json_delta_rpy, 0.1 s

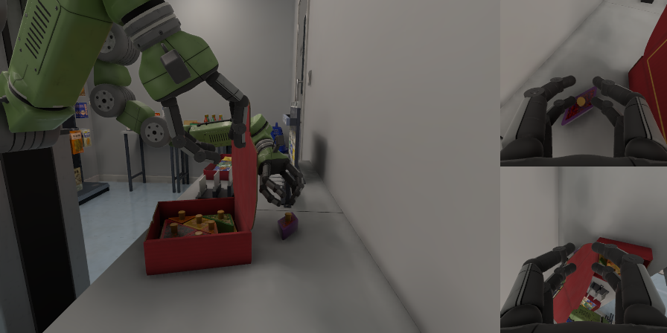R 541 -210 1029, 37 38 -85, -80 -33 -50, 24, tips 18 -20 146, 18 20 147, -18 20 147, -18 -20 146. L 620 78 856, 43 -67 -61, -84 -54 0, 24, tips 18 20 146, 18 -20 147, -18 -20 146, -18 20 147. Base. Camera 654 -579 1083, -19 96 -23, 98 20 1

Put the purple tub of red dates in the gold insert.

{"left": {"position": {"x": 1.9, "y": -0.8, "z": -1.6}, "rotation": {"roll": -0.8, "pitch": -0.2, "yaw": 1.3}}}
